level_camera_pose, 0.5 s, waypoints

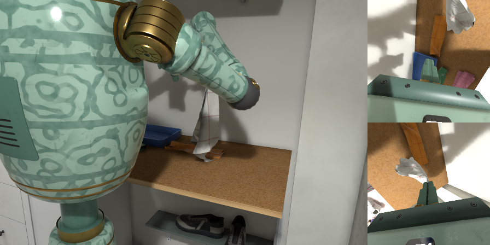R 105 99 1014, 23 88 41, 44 -47 77, 2. L -32 98 1093, 24 88 41, -44 47 -76, 0. Base. Camera 440, 0 25 97, 100 -1 0
R526525504523588541544453577002 L492525523524588541456547424000 B500500500

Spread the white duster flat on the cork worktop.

R526523504522588542552454571003 L490527521528588539465547419043
